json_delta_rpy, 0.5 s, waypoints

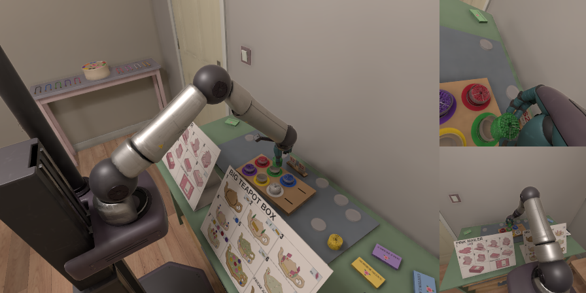R 681 50 115, 0 0 -100, 70 72 0, 37, tips 15 21 124, 24 73 126, 7 73 125, -11 42 56, -22 41 51. Base. Camera 113 -509 816, 36 70 -62, 86 -50 -7

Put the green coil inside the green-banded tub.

{"arm": {"position": {"x": -1.9, "y": 8.8, "z": -7.5}, "rotation": {"roll": 0.1, "pitch": 0.0, "yaw": 0.1}, "grip": 0.23, "thumb": {"thumb_x": 0.5, "thumb_y": 8.7, "thumb_z": -1.9}, "index": {"index_x": -0.6, "index_y": -4.5, "index_z": -1.3}, "middle": {"middle_x": -0.1, "middle_y": -3.6, "middle_z": -0.9}, "ring": {"ring_x": -0.2, "ring_y": 0.3, "ring_z": -0.4}, "little": {"little_x": 0.5, "little_y": 0.0, "little_z": 0.0}}, "base": {"forward": -0.1, "left": 0.0, "turn_left": 0.0}}
